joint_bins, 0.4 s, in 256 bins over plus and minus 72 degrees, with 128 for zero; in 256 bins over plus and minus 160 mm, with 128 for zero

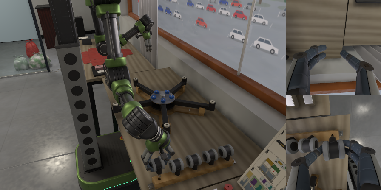R joints 92 14 83 41 -96 93, 133 -695 105, 0 0 -100, -100 1 0, 42, tips 0 -29 144, 12 29 146, -12 29 146. L joints 0 -3 123 -44 -103 -111, 448 299 223, 11 5 -99, 10 99 6, 36, tips 0 27 145, 12 -26 146, -12 -27 147. Torso joints 658. Base. Camera -82 -1220 740, 26 83 -50, 95 -32 -3

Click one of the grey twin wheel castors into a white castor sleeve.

128 128 129 128 127 129 54 128 128 128 128 128 128 128 128 128 128 128 128 128 128 128 73 128 128 128 128 128 128 128 128 128 128 128 128 128
